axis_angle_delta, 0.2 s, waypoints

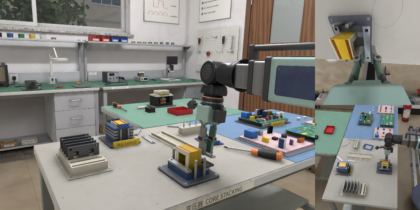R 571 -7 69, 0 11 -99, 1 -99 -11, 15. Base. Camera 25 510 343, 83 -52 -19, -53 -85 2

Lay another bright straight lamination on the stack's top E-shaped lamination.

position: -0.2 0.6 -1.1; rotation: 0.79 0.05 -0.61 0.6; gripper: 0.9
base: 0.0 0.0 0.0
